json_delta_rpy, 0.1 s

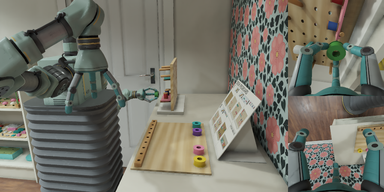R 304 -410 351, 0 0 -100, 57 82 0, 142, tips 0 -82 147, 71 41 147, -71 41 147. L 326 633 91, 100 -6 3, -2 -68 -73, 43, tips 0 30 146, 25 -14 146, -26 -15 146. Base. Camera 568 -989 530, -20 94 -26, 98 19 -5

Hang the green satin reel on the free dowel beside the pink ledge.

{"left": {"position": {"x": 4.2, "y": 17.0, "z": -2.0}, "rotation": {"roll": -3.6, "pitch": 0.2, "yaw": 0.2}, "grip": 0.20}}
